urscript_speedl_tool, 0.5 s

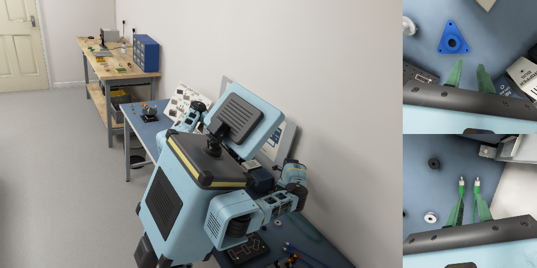R 583 1079 1216, 2 100 2, 62 -3 79, 27. L 279 1031 1290, 0 100 1, 62 -1 78, 30. Base. Camera 1156, 6 52 85, 99 -12 0

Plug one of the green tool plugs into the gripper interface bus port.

speedl(in_tool([0.000, 0.027, 0.088, -0.23, -0.04, 0.64]), a=5) # right
rq_move(191) # right
speedl(in_tool([0.001, 0.000, 0.000, 0.00, 0.00, 0.00]), a=5) # left
rq_move(184) # left
set_base([0.000, 0.000, 0.000])
